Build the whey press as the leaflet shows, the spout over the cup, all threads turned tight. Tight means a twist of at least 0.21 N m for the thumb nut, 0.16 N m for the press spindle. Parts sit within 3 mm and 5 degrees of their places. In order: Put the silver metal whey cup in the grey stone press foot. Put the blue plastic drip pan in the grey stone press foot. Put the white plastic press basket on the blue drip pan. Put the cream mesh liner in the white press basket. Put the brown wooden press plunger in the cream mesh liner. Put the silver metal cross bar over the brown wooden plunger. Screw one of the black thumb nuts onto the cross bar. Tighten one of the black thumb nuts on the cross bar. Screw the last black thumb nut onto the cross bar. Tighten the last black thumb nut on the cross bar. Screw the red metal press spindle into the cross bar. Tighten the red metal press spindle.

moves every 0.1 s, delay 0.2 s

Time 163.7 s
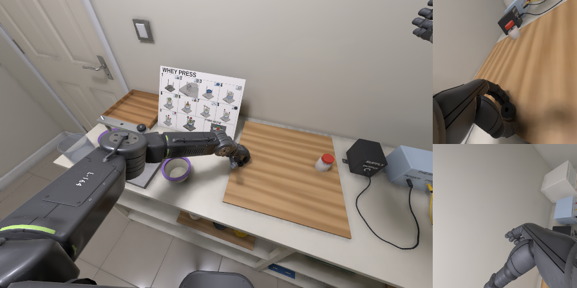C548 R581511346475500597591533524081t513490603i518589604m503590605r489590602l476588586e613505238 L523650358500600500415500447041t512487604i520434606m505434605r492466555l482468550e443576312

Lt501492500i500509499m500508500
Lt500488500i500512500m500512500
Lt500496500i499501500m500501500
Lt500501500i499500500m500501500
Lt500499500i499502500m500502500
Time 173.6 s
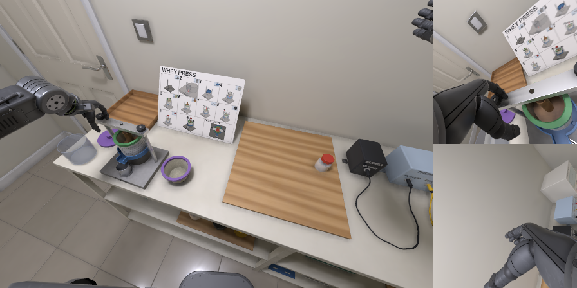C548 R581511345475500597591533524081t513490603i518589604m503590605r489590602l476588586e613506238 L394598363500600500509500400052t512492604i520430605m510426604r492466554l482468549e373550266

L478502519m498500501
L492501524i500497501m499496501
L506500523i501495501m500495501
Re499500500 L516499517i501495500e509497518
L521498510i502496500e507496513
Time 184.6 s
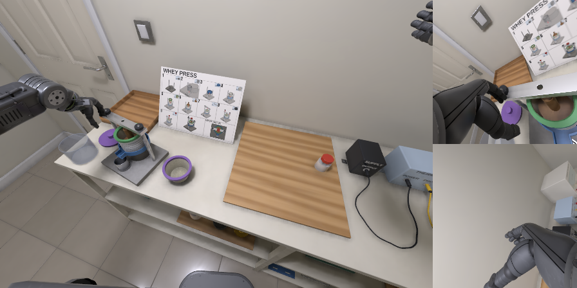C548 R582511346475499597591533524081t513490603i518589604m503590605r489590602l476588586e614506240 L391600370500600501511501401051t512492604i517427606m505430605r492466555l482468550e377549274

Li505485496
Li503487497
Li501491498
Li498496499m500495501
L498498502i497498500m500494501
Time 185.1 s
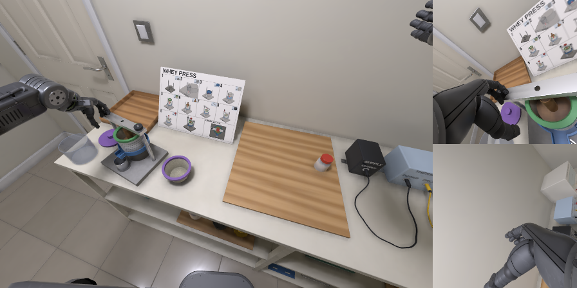C548 R581511346475499597591533524081t513490603i518589604m503590605r489590602l476588586e613505240 L391599371500600501510501401054t512492604i527418604m505433605r492466555l482468550e377549274

L498491502i495501500m500493501
L497485506i494503501m500493501
L497482512i493504501m501493501
L497485518i493503501
L497491524i494503500m500498500
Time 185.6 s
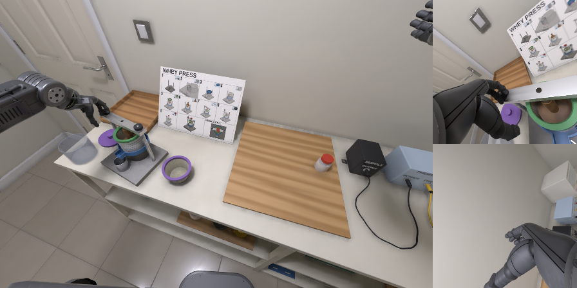C548 R581511346475500597591533524081t513490603i518589604m503590605r489590602l476588586e614505239 L391597371500600500510500400053t512492604i526423605m505430605r492466555l482468550e377548275

L498497527i499505500m500502499
L499500527i500505500m500503499
L500504521i501503500m500503500
L501509512m500502500
L500513505
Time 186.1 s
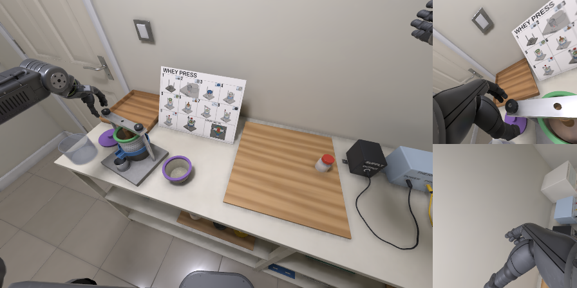C548 R581511346475500597591533524081t513490603i518589604m503590605r489590602l476588586e614505239 L390595380500600499510499401052t512492604i519428605m506427605r492466555l482468550e382548282

L500515501
Re499500501 L500513499e502501503
hold
hold
hold
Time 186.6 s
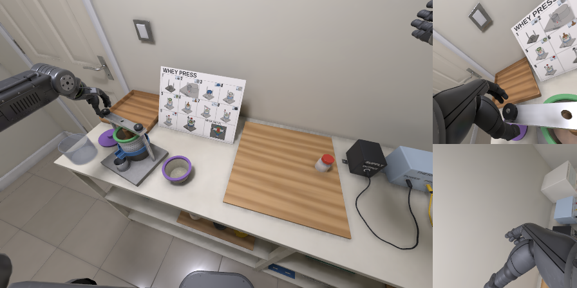C548 R581511346475500597591533524081t513490603i518589604m503590605r489590602l476588586e614505239 L390600383500600500510500401050t512492604i520429605m506429605r492466555l482468550e384549285

hold
hold
L507499490
L515499483
L520499479
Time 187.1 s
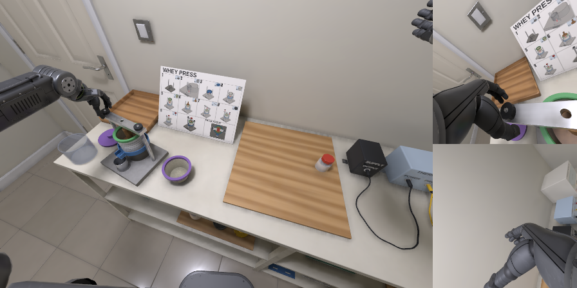C548 R581511346475500597591533524081t513490603i518589604m503590605r489590602l476588586e614505238 L390600383500600500510500401050t512492604i520429605m506429605r492466555l482468550e384549285

L521499478
L520499472
L514499464m500505500
L489499461m499507500
L464499467
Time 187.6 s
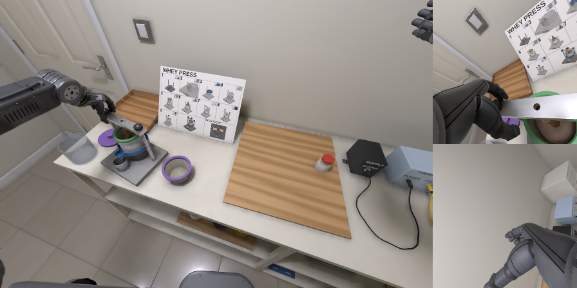C549 R581511346475500597591533524081t513490603i518589604m503590605r489590602l476588586e614505238 L398600373499600500510500401051t512492604i520429605m506428605r492466555l482468550e379548277

L450499495m499500500
L453500523m500499500
L477500537
L503500537e521498535
L520499524e515497524
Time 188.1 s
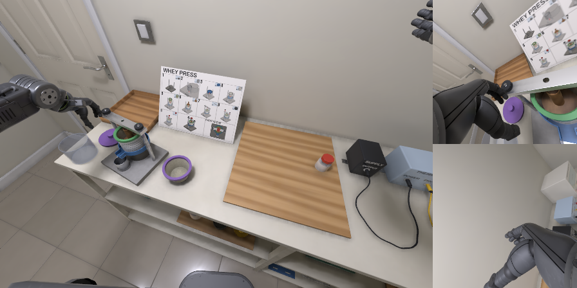C548 R581511346475500597592533524081t513490603i518589604m503590605r489590602l476588586e614505239 L384600373500600500510500401050t512492604i520429605m505430605r492466555l482468550e378550276

L524498510e509496514
L520498502
hold
Li502504501
Li502505501
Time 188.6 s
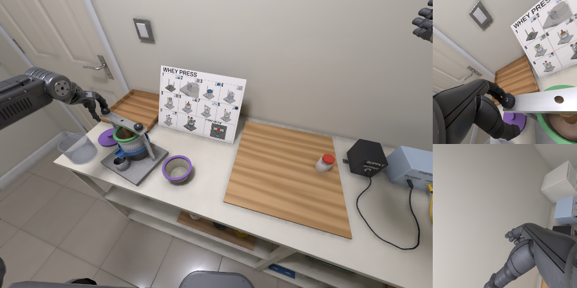C548 R581510346475500597592533524081t513490603i518589604m503590605r489590602l476588586e614505238 L389600378500600500511500401053t512492604i519425605m504428606r492466555l482468550e382548281

Li501506500
Li501507500m502503499
L505499499t500497500i500501500m503501499
L505498502t500495500i500499500m502500499
L505498505i499498500m502500500
L504498508t500496500m502500500
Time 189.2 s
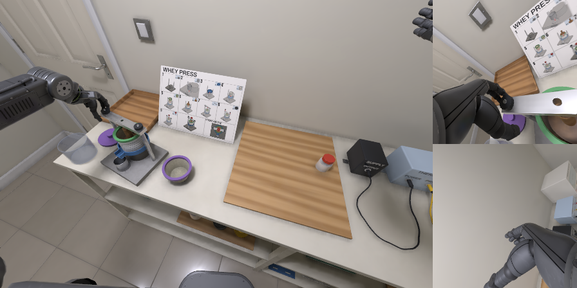C549 R581510346475500597592533524081t513490603i518589604m503590605r489590602l476588586e614505238 L390600379500600500511500401052t512491604i521426605m504426605r492466555l482468550e382548281

L502499510t500496500
L500499508m500499500
Lt500499500i500501500m500502500
Lt501490498i500506500m500507499r500500499l501499499
Lt500497500i500504500m500505500r500500501l501500500
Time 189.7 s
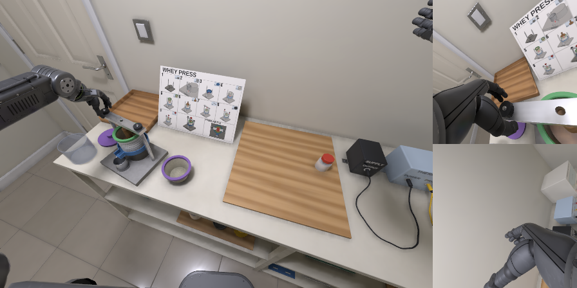C548 R581510346475500597591533524081t513490603i518589604m503590605r489590602l476588586e614505238 L390599382500600500510500401047t512485604i520425605m506426605r492466555l482468550e384548285

Lt500493500i500508500m500508500r500500501
Lt500494501i500512500m500511501r500500501l500500501
Li500512500m500512500
Lt500503500i500512500m500512500
Lt500497498i500501499m500501499r500500499
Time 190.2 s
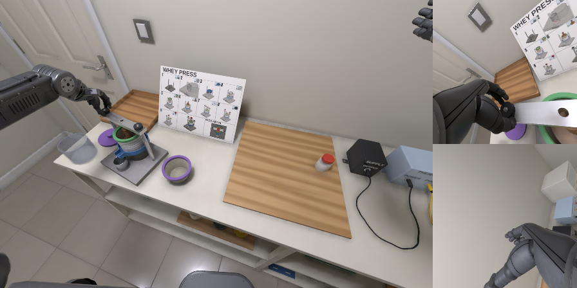C548 R581510346475500597591533524081t513490603i518589604m503590605r489590602l476588586e614505238 L390599382500600500510500401031t513478604i520434606m506435605r492466556l482467550e384548285

Lt501485495i499504498m499504497r500500498l500500498
Lt503473490i499508497m499508495r500500497
L500499498500501500500t503471488i499511497m499511495l501500498
L500499499500509500500t503473489i499512497m500512496r500500498l501500498
L500499500500517500500i498512497m500513496r500500498
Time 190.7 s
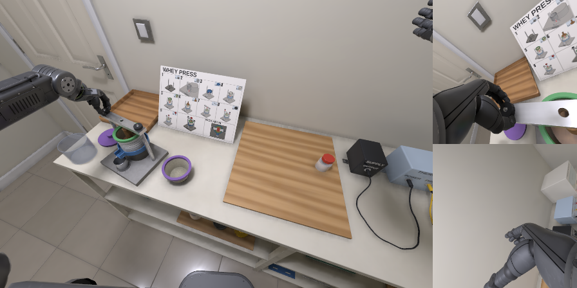C548 R581510346475500597591533524081t513490603i518589604m503590605r489590602l476588586e614505238 L390600382500600500510500401022t513475604i520441605m505441604r492466554l482467548e384548285

L500499500500524500500r500500498l500500498
L500499500501527500500t501474489r500500498l500500498
L500499500501528500500
L501499500501529500500t499473489r500500498l500500498
L501499499500529500500
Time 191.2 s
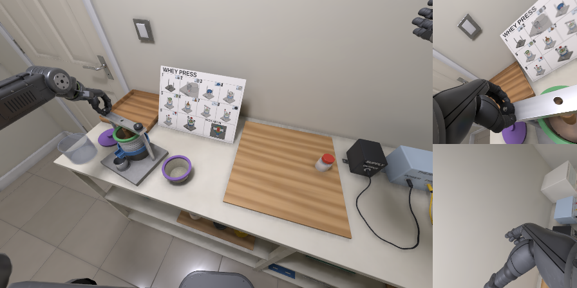C548 R581510346475500597591533524081t513490603i518589604m503590605r489590602l476588586e614505239 L390600382500600499485499401021t515475604i520442605m505442605r492467551l482467546e385550286

L501499500500528500500t498479493i499509498m500509497
L502499500500521499500t500493498i500503499m500503499l500500501
Lt501501500i500499500m500499500r500500501
Lt500501500m500498500
Lt499501500i500498500m500497500
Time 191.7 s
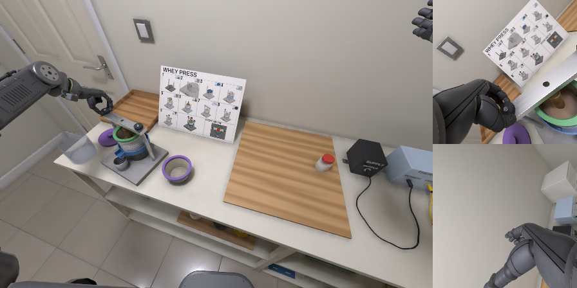C548 R581510346475500597591533524081t513490603i518589604m503590605r489590602l476588586e614505239 L390600383500600500453500412022t516476604i520442605m504442605r492467549l482467545e389553290

Lt499501499i500497500m500497500
Lt499501499m500497500
Lt499501499i500499500m500499500
L500499498501497500500i500501500m500501500
L500499498500479501500
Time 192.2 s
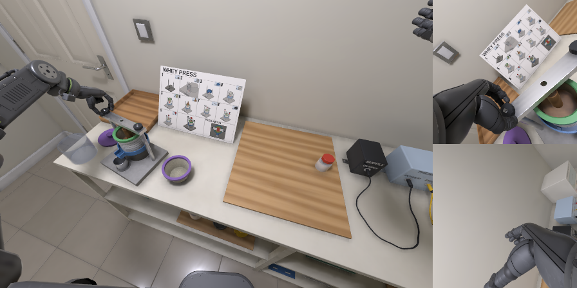C548 R581510346475500597591533524081t513490603i518589604m503590605r489590602l476588586e614505238 L390600383500600500450500413029t516480604i520438605m504438605r492467550l482467545e389553291

L500499498500461501500e484487483
L500498498501463500500t500501500r500500501
Lt499503501i500499500m501499500r500500503l500500501
L501499498501489499500t498503501l500500503
Lr500499503
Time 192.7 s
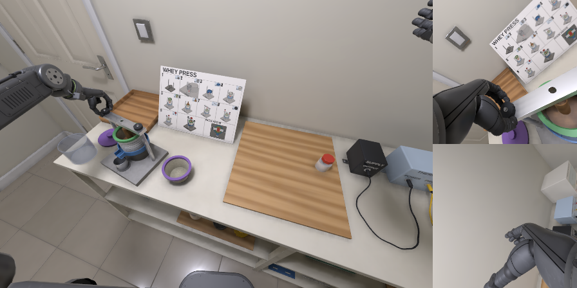C548 R581511346475500597591533524081t513490603i518589604m503590605r489590602l476588586e614505238 L390600382499600500480499402029t515481603i520439605m504439605r492467551l482467546e385550286

Lr500500502
Lt499497500i500501500m500502500r500500502l500500502
Lt499495500i500507500m500507500
Li500509501m500509501
Lt500496500i500503500m500499500
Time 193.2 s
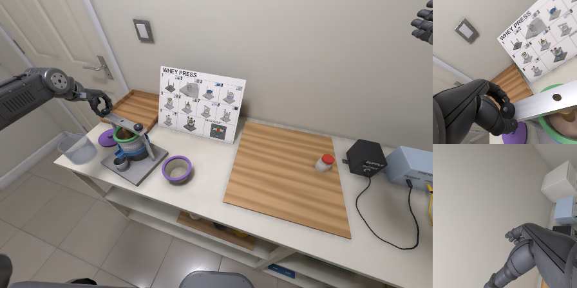C548 R581511346475500597591533524081t513490603i518589604m503590605r489590602l476588586e614505238 L390600382500600500487500401030t513482604i520439605m505439605r492467555l482467549e384550285

Lt500496500i500497500
Lt500494499i499504499m500505498
Lt501484495i499511497m500511497r500500498l500500498
Lt502481493i498515496m500514496l501500498
L500499499500502500500t502481493i498515496r500500497
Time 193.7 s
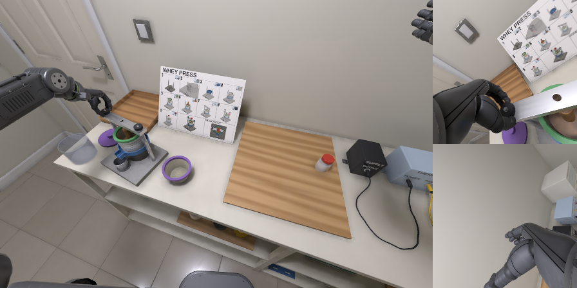C548 R581511346475500597591533524081t513490603i518589604m503590605r489590602l476588586e614505238 L390600382500600500486500401024t513477604i520441606m505441605r492466555l482467550e384550285

L500499499500508500500t502478492m499514495l501499498
L500499498500515500500t502475490i498515495m499514494r500500498
L500499498500521500500t502473489i498516495m499514494r500500498l500500498
L500499498500524500500t501473489m500514494r500500498l500500498
L500499498500525500500r500500498
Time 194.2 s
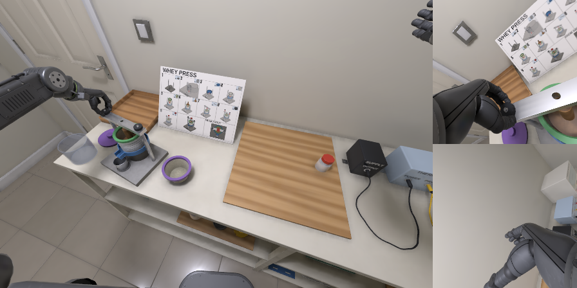C548 R581511346475500597591533524081t513490603i518589604m503590605r489590602l476588586e614505238 L390600382500600500480500402021t514477604i520443605m504443605r492466552l483466547e385551286

L501499498501525500500t498477491i498515495m501512495r499500498l500500498
L501499498501520500500t496480493i498513496m501511496r499500498
L501499498501515500500t495481493m501510496r500499498l500499498
L501499498500510500500t495478492i498514496m501512496l500499499
L501499498500508500500t496475490i498515495m501513495r500499499
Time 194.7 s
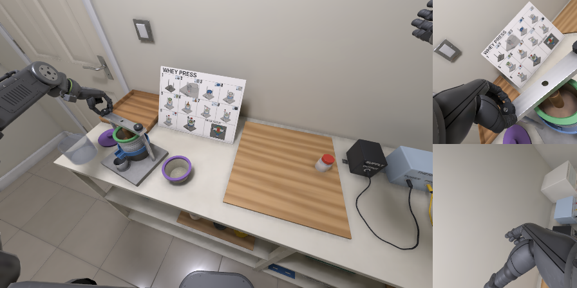C549 R581511346475500597591533524081t513490603i518589604m503590605r489590602l476588586e614505238 L390600382500600500450500413020t517476604i520444605m504444605r492467549l482466544e388553290

L501499498500507500500t496474489r500499499l500499500
L501499497500507500500i497516494
L502499497500507500500r500499499
L502499497500507500500
L501499497500507500500
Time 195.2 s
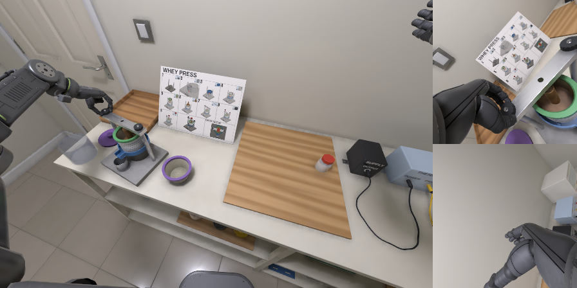C549 R581511346475500597591533524081t513490603i518589604m503590605r489590602l476588586e614505238 L390600382500600500441500420020t515477604i521443605m505444605r492465547l482465543e391554293

L501499497500507501500
L501499497500507501500
L501498497500507501500t496474490r499499500
L501499497500507500500
L501499497500507500500
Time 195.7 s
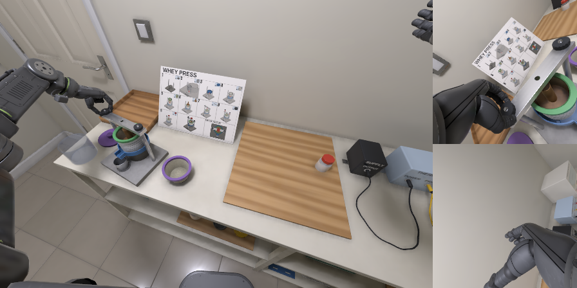C549 R581511345475500597591533524081t513490603i518589604m503590605r489590602l476588586e614505238 L390600382500600500433500426020t515476604i520443605m505444605r492465547l482465543e395554296

L501499497499507500500
L501498497499506500500t495474489m500513494
hold
L502499496500503501500
hold
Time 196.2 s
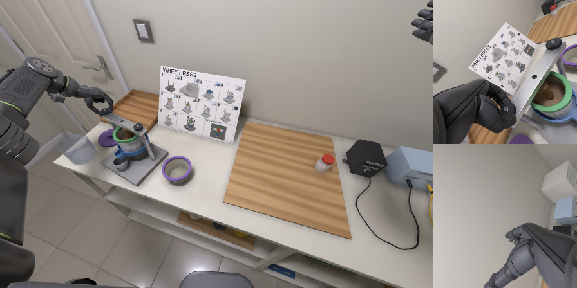C549 R581511345475500597591533524081t513490603i518589604m503590605r489590602l476588586e614505238 L390600382501600500427500432020t515476604i520443605m505444605r491464547l482465543e401554301

hold
hold
Lt494474489i499516495
Lt497481493i499512496m500510496
Lt498493498i499504499m500503499
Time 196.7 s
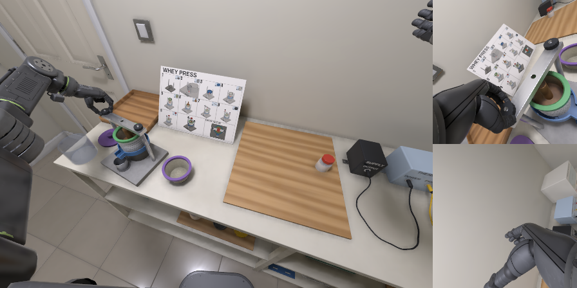C549 R581511345475500597591533524081t513490603i518589604m503590605r489590602l476588586e614505238 L390600382500600500426500433020t514476604i520443605m505444605r491464547l482465543e400554301

Lt501500500i499499500m500499500
Lt500501500i499499500
Lt500502500i500498500m500498500
Lt500502500i500498500m500498500
Lt500506500i500496500m501496500r500501501l500501501
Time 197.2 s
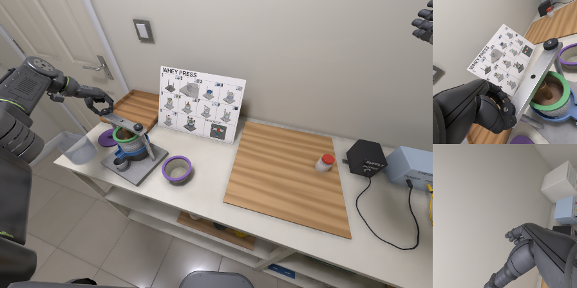C549 R581511345475500597591533524081t513490603i518589604m503590605r489590602l476588586e614505238 L390600382500600500426500433025t514479604i520441605m504442605r491464547l482465543e400554301

Lt499505500i500497500m501496500r500500503l500500502
Lt499503500i500499500m501496500r500501503l500501503
Lt499501500m500499500r501502504l501502503
L500499499500498500500m500501500r500501505l501502504
L500499499500488500500r500501504
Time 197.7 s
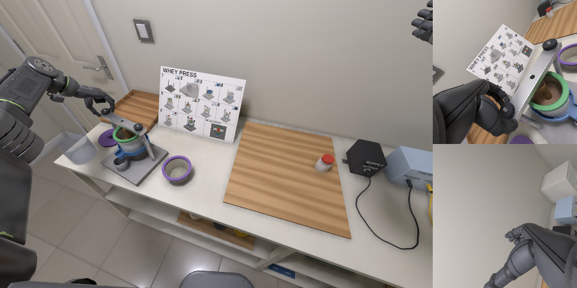C548 R581511346475500597591533524081t513490603i518589604m503590605r489590602l476588586e614505238 L390600382500600500426500433034t513483604i520438605m505437605r491465550l482466546e400554301

L500499498500477500500r500500503l500500503e464497471
L501499497500469500500
L501499496500460499500r500500501
L502500496501450499500r500500501
L503499498502455499500
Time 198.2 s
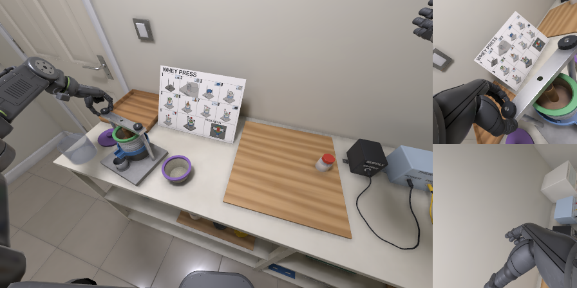C548 R581510346475500597591533524081t513490603i518589604m503590605r489590602l476588586e614505238 L389599382498600499448498414033t513484604i520438605m505438605r492466555l482467550e390552292

L504499499502470499500
L504499499
L502499499501494499500
hold
Li500501500
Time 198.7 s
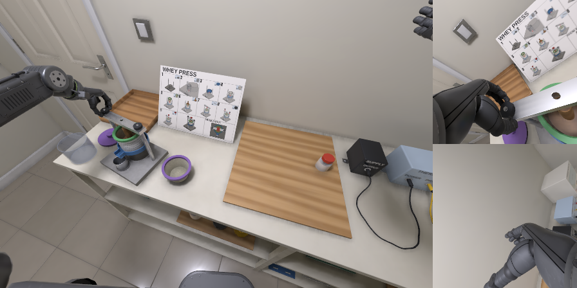C548 R581510346475500597591533524081t513490603i518589604m503590605r489590602l476588586e613505238 L390599382500600499486499401033t513484604i520438605m505438605r492466556l482467550e384549285

Lt499494500i500505500m500505500
Lt499490500i500506500
L501499499i500506500m500505500
Lt500496500i500500499m500499500
Lt501495499i499505499m500504499
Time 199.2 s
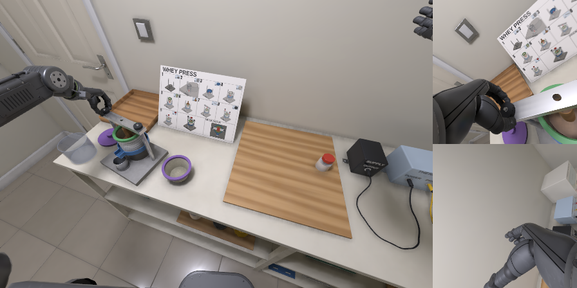C548 R581510346475500597591533524081t513490603i518589604m503590605r489590602l476588586e614505238 L390599382500600500486500401024t512478605i520441606m505441606r492466556l482467550e384549285

Lt502483494i499510497m500509496r500500498l500500498
Lt503474489i498516495m500515494l501500498
Lt503473489i498516495m500515494r500500497
L501499499500505500500t504473489l501500498
L501498499500513500500r500500498
L501499498500519500500r500500498l500500498
L501499498500523500500r500500498l500500498
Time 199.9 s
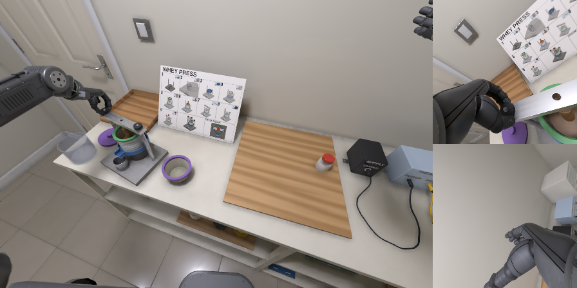C548 R581510346475500597591533524081t513490603i518589604m503590605r489590602l476588586e614505238 L390599382500600500482500402021t513476604i520443605m506442605r492466552l483467547e385549286

L501499498500525500500
L502499498500526500500t500473489i498516495r500500498l500500498
L502498498501523500500
L503499497501517499500
L503498497501512500500t495473488r500499498l500499499
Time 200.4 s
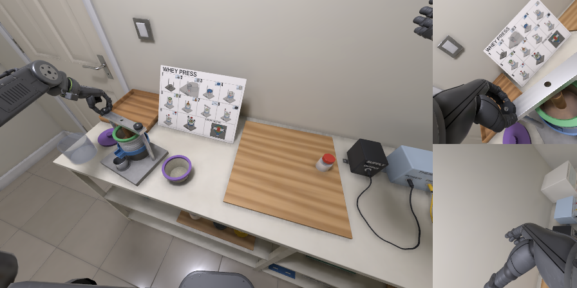C549 R581510346475500597591533524081t513490603i518589604m503590605r489590602l476588586e614505238 L390599382500600500452499412020t518476604i520442605m505444605r492466550l482467544e388552290

L504498497500509500500
L504498497500508500500t493474489m500511496
L503499497500508500500
L503499497500507500500t492474489r499499499l500499499
L503499497500507500500
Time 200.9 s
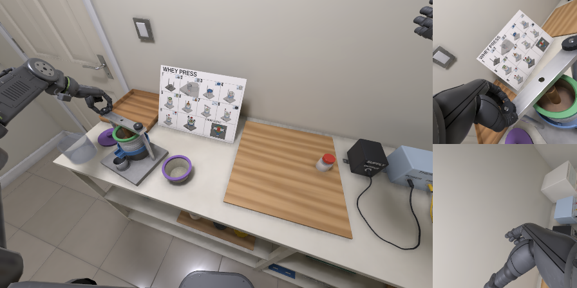C549 R581510345475500597592533524081t513490603i518589604m503590605r489590602l476588586e614505238 L390599382500600500441500419019t519475604i520442605m504444605r492466548l482466543e391553292

L503498497500507500500t491474488
L503499497500508500500
L503499497500508500500t490474488r500499500
L503498497500508500500
L503498497499507501500
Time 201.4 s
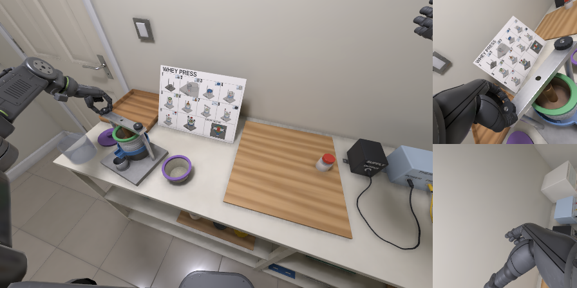C549 R581510345475500597591533524081t513490603i518589604m503590605r489590602l476588586e614505238 L390599382500600501435501424020t518475604i520442605m504444605r491465547l482465543e394553295

L503498497499507501500t489474488i499516495m501512495
L502498497500507501500
L502498497500508500500
hold
Lt489474488
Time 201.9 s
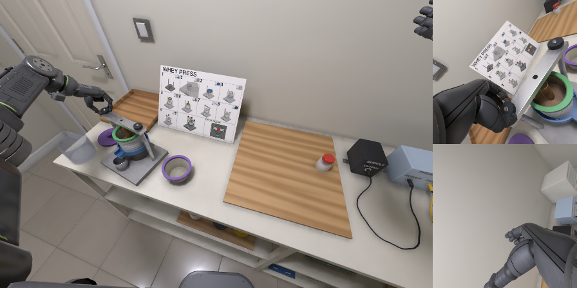C549 R581510345475500597591533524081t513490603i518589604m503590605r489590602l476588586e614505238 L390599382500600500429500430020t516476604i521442605m504444605r491464547l482465543e398553299

hold
L503499496
hold
hold
hold
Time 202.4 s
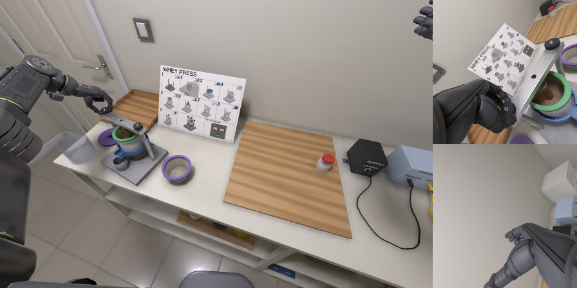C549 R581510345475500597591533524081t513490603i518589604m503590605r489590602l476588586e614505238 L390599383500600500427500432020t515476604i521442605m503444605r491464547l482465543e400553301

Lt492474489i498515496
Lt495488496i499507498m501506498
L502498496500500500500t500501500i500499500m500500501
L503498496500499500500m500499500
L502497496500498500500
L502490497500498501500t499500500i500499500m500499499
L502480498500497500500t499501500i500498500m500499499
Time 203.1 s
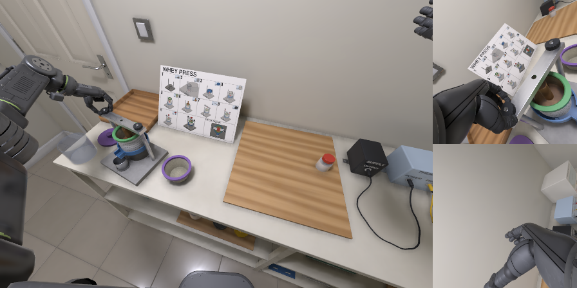C549 R581510345475500597591533524081t513490603i518589604m503590605r489590602l476588586e614505238 L390599382500600500428500431024t516478604i521441605m503442606r491464547l482465543e398553299

Re499498502 L510468500500492500500t499509500i500492500m501493499r500501502l500501502e487483490
L520460502500486500500t498515500i500488500m501486500r500502503l500501503
L531457504500480500500t498515500i499487500m502486500r500502505l501502504
L539457506500477500500i499492500r500501503l501501504
L543464507501475499500l500500503
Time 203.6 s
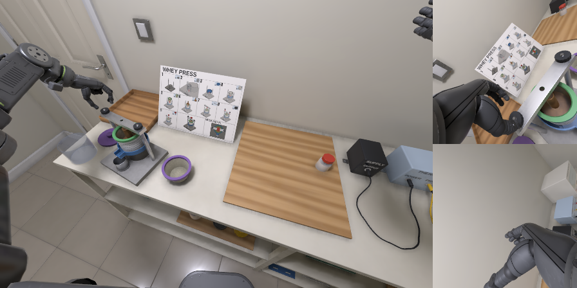C548 R581510346475500597591533524081t513490603i518589604m503590605r489590602l476588586e614505238 L394588383499600500437499422048t514491604i521430606m504430605r491466550l482466545e393547294

L544474508501475499500r500500502l500500502
L542491508501475499500
L540507507500475499500l501501502
L537526506500475499500r500500502l500500501e506499506
L534540506500475499500l500500501e509502509
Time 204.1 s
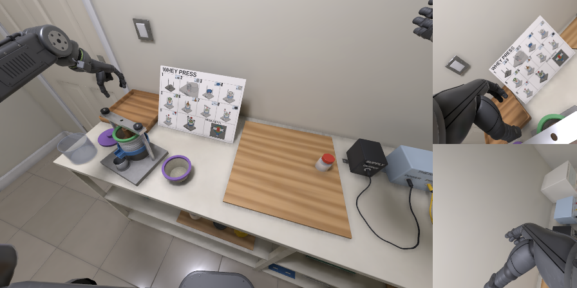C548 R581510346475500597591533524081t513490603i518589604m503590605r489590602l476588586e613505238 L409579387499600500463499407056t513495604i520426606m505426605r491466553l482467549e391542292

L532550505501475500500r500500502
L531554505501476500500
L530556505501476500500
L529553505501477499500
L524545504501481500500
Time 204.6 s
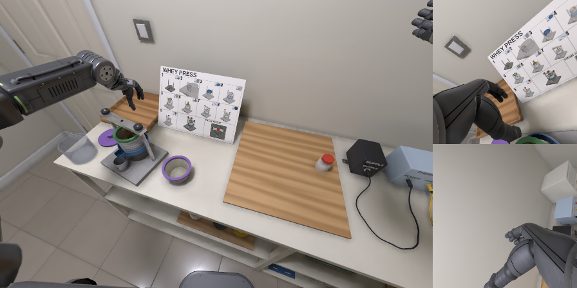C548 R581511346475500597591533524081t513490603i518589604m503590605r489590602l476588586e614505238 L423599390499600499500499400056t513495604i520426606m505426605r491466556l482467550e395545297

L518533502501485500500
L511520501
L505510499e509501506
Le505499504
hold
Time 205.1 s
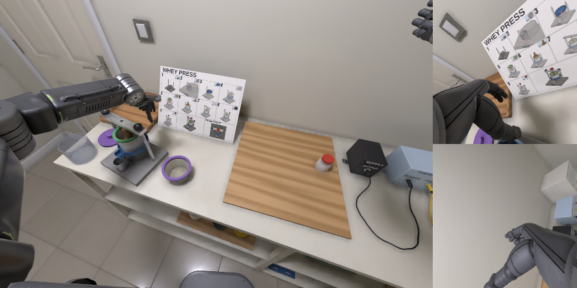C548 R581511346475500597591533524081t513490603i518589604m503590605r489590602l476588586e613505238 L430612391500600500519500402056t513495604i520426606m505426605r491466556l482467550e401549302

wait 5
L499499498
hold
hold
hold
hold
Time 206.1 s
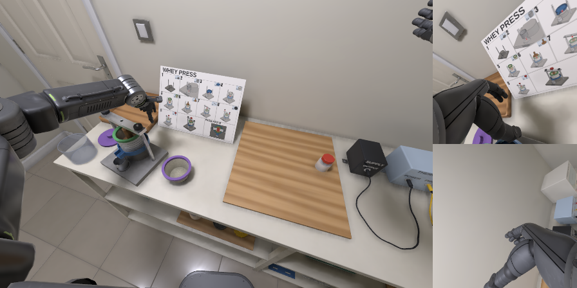C548 R581510346475500597591533524081t513490603i518589604m503590605r489590602l476588586e613505238 L430612391500600500519500402056t513495604i520426606m505426605r491466556l482467550e402549302

Re499499501 L500500499e500511500
Le498522498
Le498531498
Le498534496
Le500535496
L499499499e503536496
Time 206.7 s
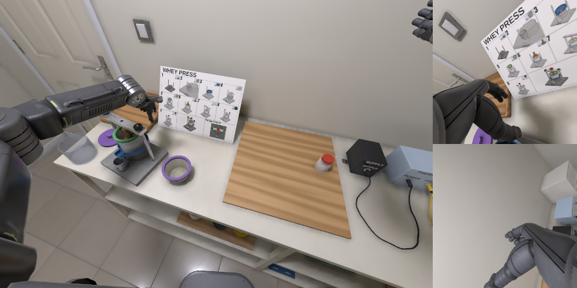C548 R581511346475500597591533524081t513490603i518589604m503590605r489590602l476588586e613505238 L430612392500600500519500402056t513495604i520426606m505426605r491466556l482467550e401556301

Le505535496
Le508535497
Le511536497
Le514536497
L498500498500499500500
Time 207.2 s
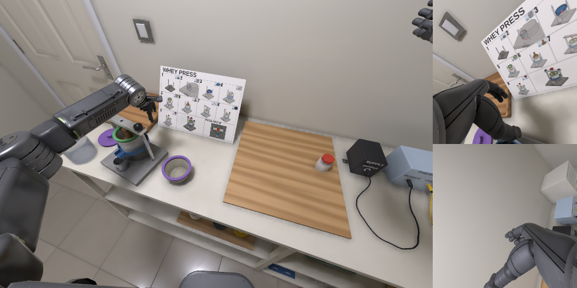C548 R581510346475500597591533524081t513490603i518589604m503590605r489590602l476588586e613505238 L430612392500600500519500402056t513495604i520426606m505426605r491466556l482467550e402569300

Le509518499
hold
hold
hold
hold
